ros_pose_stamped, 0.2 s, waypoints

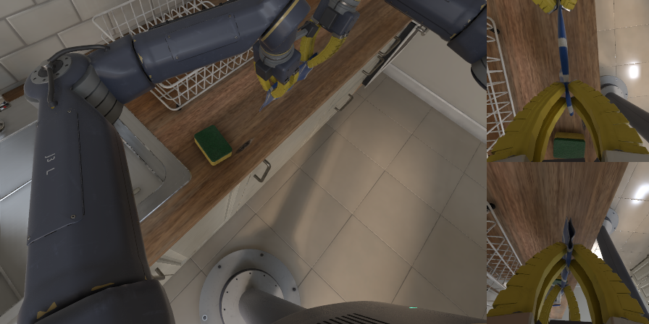R 684 -113 1012, -20 24 -95, -78 -63 0, 2. L 595 0 1012, 19 -24 -95, -78 -63 1, 2. Camera 176 185 1495, 40 -15 -91, -11 -99 11
right_pose: {position: {x: 0.6843, y: -0.1127, z: 1.0122}, orientation: {x: -0.891, y: 0.426, z: 0.141, w: 0.066}}
right_gripper: {position: 0.0019}
left_pose: {position: {x: 0.5945, y: -0.0002, z: 1.0122}, orientation: {x: 0.891, y: -0.427, z: 0.138, w: 0.069}}
left_gripper: {position: 0.0023}

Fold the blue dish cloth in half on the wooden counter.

right_pose: {position: {x: 0.6401, y: -0.1480, z: 1.0122}, orientation: {x: -0.891, y: 0.425, z: 0.143, w: 0.070}}
right_gripper: {position: 0.0052}
left_pose: {position: {x: 0.5504, y: -0.0355, z: 1.0122}, orientation: {x: 0.892, y: -0.425, z: 0.142, w: 0.065}}
left_gripper: {position: 0.0054}
